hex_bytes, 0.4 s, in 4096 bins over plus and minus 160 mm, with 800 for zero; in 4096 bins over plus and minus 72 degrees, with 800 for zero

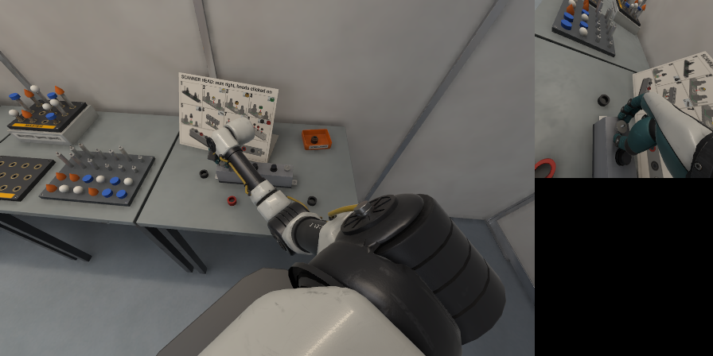R -169 627 546, 2 100 1, -79 1 61, 28, tips 15 25 124, 24 68 125, 7 68 125, -10 40 65, -22 40 58. Base. Head -41 53. Camera 1539, 0 80 60, 100 0 0

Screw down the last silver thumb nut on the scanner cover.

7FF7FC8037F6802374B6C8008008008008008008008008008047FD7F17FF7FC80C800800800800800
